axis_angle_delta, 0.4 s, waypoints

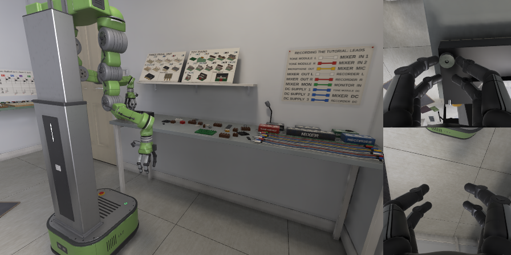R 36 -435 660, 0 0 -100, 98 22 0, 60, tips 18 -38 147, 18 38 147, -18 38 147, -18 -38 147. L 578 202 867, -7 1 -100, -8 -100 0, 27, tips 19 21 147, 18 -22 147, -18 -16 145, -18 16 145. Base. Camera -655 -1023 1107, 88 42 -24, 44 -90 2

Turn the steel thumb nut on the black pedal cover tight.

right position: 0.0 0.0 0.0; rotation: 0.01 -1.00 -0.01 0.1; thumb: 0.0 0.0 0.0; index: 0.0 0.0 0.0; middle: 0.0 0.0 0.0; ring: 0.0 0.0 0.0
left position: 0.7 -1.3 -0.1; rotation: 0.00 0.00 1.00 51.5; gripper: 3.4; thumb: 0.0 0.4 0.0; index: 0.0 -0.4 0.0; middle: 0.0 -0.8 0.1; ring: 0.0 0.8 0.1
base: 0.0 0.0 0.0
